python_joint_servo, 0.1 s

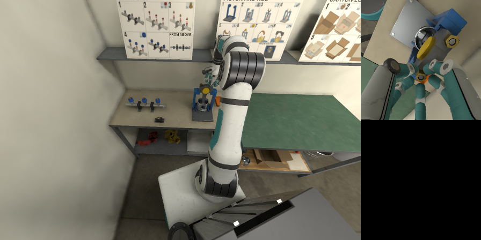R joints 28 30 76 0 74 13, 601 -284 261, 0 0 -100, 76 -65 0, 26, tips 0 -21 146, 19 -6 146, 14 16 147, -13 17 146, -19 -6 146. Torso joints 613. Base. Camera 13 160 771, 57 -20 -80, -33 -94 0
arm.servo_j([0.483, 0.524, 1.322, -0.003, 1.295, 0.230])
arm.gripper.move(0.026)
arm.move_thumb(0.000, -0.021, 0.146)
arm.move_index(0.019, -0.006, 0.146)
arm.move_middle(0.014, 0.016, 0.147)
arm.move_ring(-0.013, 0.017, 0.146)
arm.move_little(-0.019, -0.006, 0.146)
torso.move(0.613)
base.move(0.000, 0.000, 0.000)

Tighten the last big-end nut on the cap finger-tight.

arm.servo_j([0.483, 0.524, 1.322, -0.003, 1.295, -0.223])
arm.move_thumb(0.000, -0.021, 0.147)
arm.move_index(0.019, -0.006, 0.147)
arm.move_middle(0.013, 0.016, 0.147)
arm.move_ring(-0.012, 0.017, 0.147)
arm.move_little(-0.020, -0.006, 0.146)
